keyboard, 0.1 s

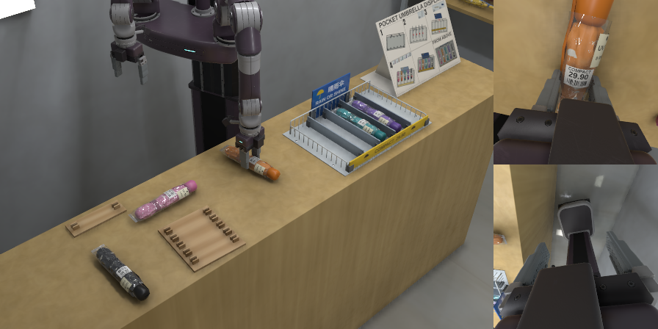R -394 1069 1774, 0 100 0, -88 0 47, 94. L 3 1299 1608, 0 100 1, -64 1 -76, 47. Base. Camera 2277, 0 63 77, 100 1 0

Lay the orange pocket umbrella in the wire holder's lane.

L> r17 x10
